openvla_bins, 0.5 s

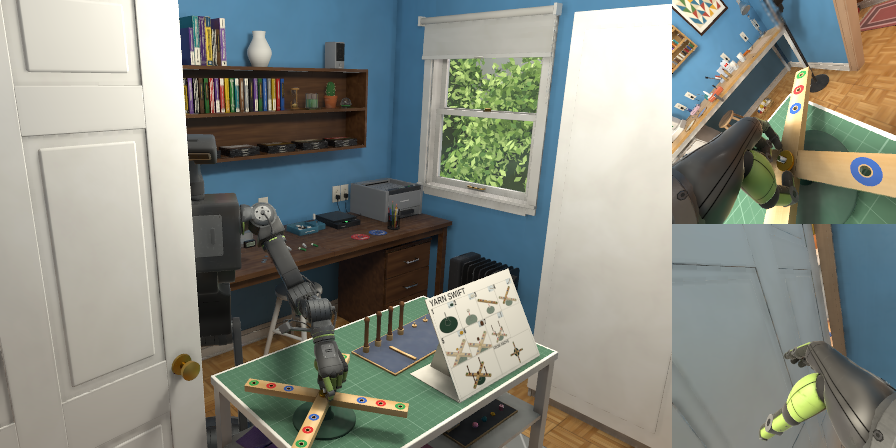R -657 -21 1334, 66 64 -39, -47 -5 -88, 96, tips 15 -12 123, 21 106 124, 4 106 125, -13 107 122, -28 104 102. L -27 453 1374, 0 97 24, -33 -22 92, 21, tips 16 -21 107, 17 -70 108, 6 -45 63, -10 -43 56, -22 -42 51. Base. Camera 886, 1 -96 -27

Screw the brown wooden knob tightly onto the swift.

128 128 128 128 128 128 255 128 128 128 128 128 128 128 128 128 128 128 128 128 128 128 129 119 126 128 128 128 67 129 127 127 128 127 128 128 128 134 128 129 132 129 131 133 128 128 128
